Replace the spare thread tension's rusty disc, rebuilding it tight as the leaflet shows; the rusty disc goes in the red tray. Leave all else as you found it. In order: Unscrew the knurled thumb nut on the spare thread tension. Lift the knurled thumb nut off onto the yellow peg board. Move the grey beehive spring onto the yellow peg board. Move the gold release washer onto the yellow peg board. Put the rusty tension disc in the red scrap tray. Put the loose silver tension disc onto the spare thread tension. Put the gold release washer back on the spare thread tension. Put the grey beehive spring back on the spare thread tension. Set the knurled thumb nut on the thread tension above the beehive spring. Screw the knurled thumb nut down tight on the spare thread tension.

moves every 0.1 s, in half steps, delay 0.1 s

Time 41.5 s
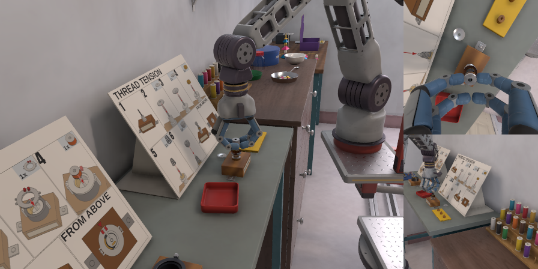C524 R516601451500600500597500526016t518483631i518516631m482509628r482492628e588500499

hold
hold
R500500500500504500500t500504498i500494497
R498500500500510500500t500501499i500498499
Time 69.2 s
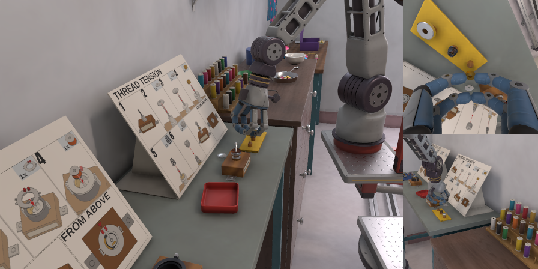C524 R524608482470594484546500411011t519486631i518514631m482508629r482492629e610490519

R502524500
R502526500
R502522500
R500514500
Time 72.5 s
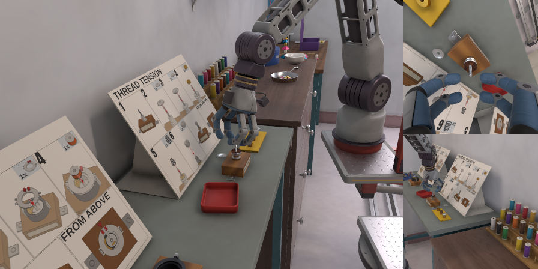C524 R511600453471594481552500415030t519477630i518523631m482523630r482477631e599494507

R500526502
R500524502
R500520500
R500512500
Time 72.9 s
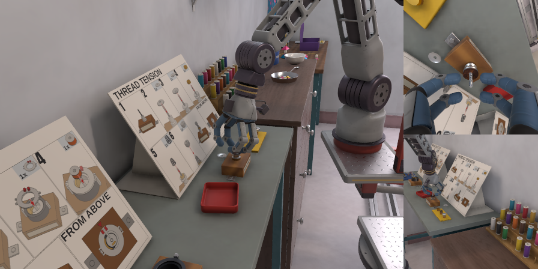C524 R511605453470594481552499415030t519477630i518523631m482523630r482477631e596495506

hold
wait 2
Rt500504500i500496500m500497500r500503500
Rt500506500i500495500m500495500r500505500
Ri500495500
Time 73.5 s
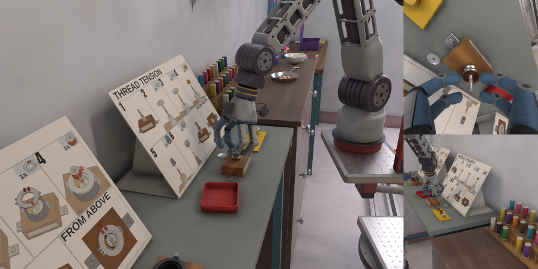C524 R511606453470594481552499415024t519480630i518520631m482521630r482479631e596495506

R502500500502500502500i500495500m500495500r500505500
Rt500497500i500499500m500495500r500505500
R500502500500500500500t500499499i500497498m500499499r500501499
Rt500502498i500495497m500497498r500503498
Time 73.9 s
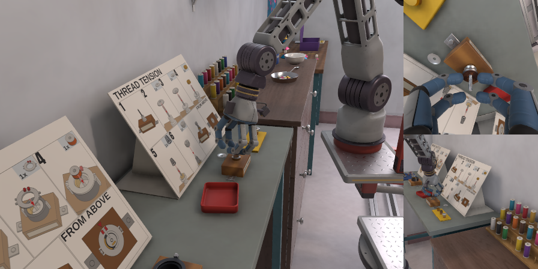C524 R511606453470594482552500415022t519480630i518519631m482515630r482484630e597495506

hold
R500500500t500504499i500493498m500496499r500504499
Rt499505499i500492498m500496499r500504499
R500498500i500491497m500496499r500504499
R500492500t500506498i500490496m500496499r500504499
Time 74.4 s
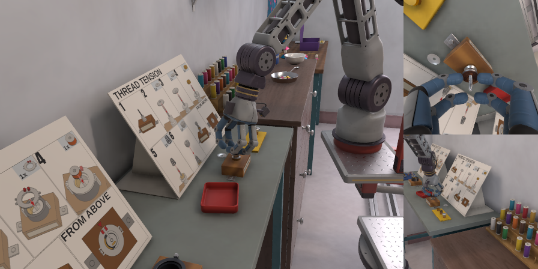C524 R511606453470594482552500415021t518481631i518518631m482512628r482488628e597495506

R498484500t500506497i500489495m500497499r500503499
R500476500
R500472500
R498470500
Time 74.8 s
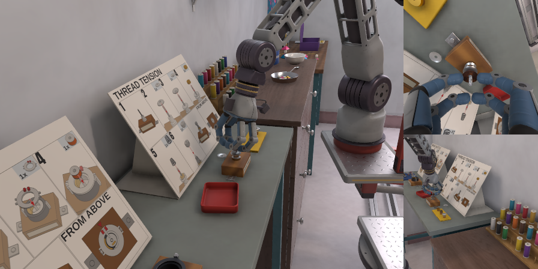C524 R512602453470593482552500415021t518481631i518518631m482508627r482491627e599494507

R498470498
R492476483500500502500
R486484466498500504500
R479494443497502506500
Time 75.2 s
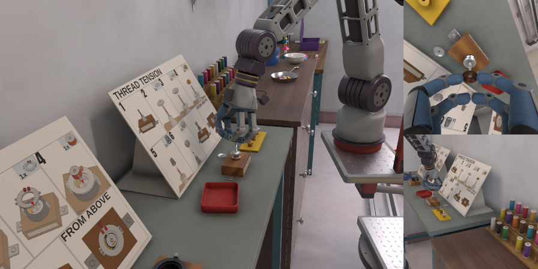C524 R510596451469593481552500415021t518481631i518518631m482508627r482492627e599494507

R473500426495502507500
R468510416495502509500
R466514415495504509500
R468522414493502509500
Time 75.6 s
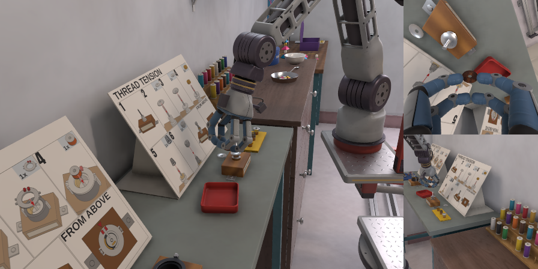C524 R504597435463591479551501414021t518480631i518518631m482508627r482492627e592499497

R469530418493502509500
R472538428495502509500
R479542443495502507500
R486536466
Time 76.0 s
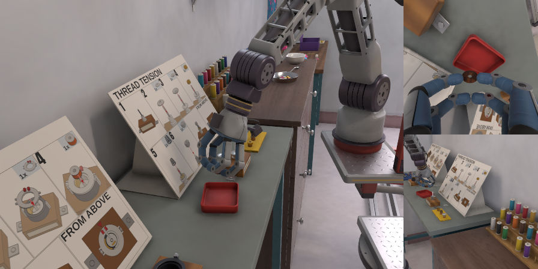C524 R497604418458587477549501413021t518480631i518518631m482508627r482492627e585506487

R494526485
R498514496
R500506500t500507496i499490496
hold
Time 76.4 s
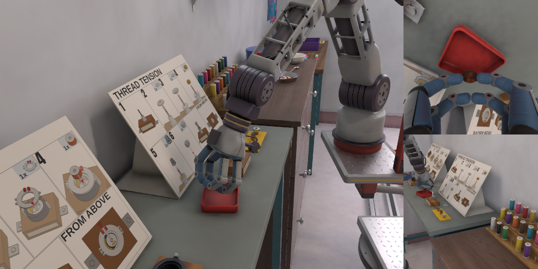C524 R496608415457587476549500413021t518480631i518518631m482508627r482492627e584508485

Ri499490496
R500500500i499490495
Ri499490495
Ri499490495
Ri499490495
Ri498490495
Ri498490495
R500502500i498490495
R502510500i498490495
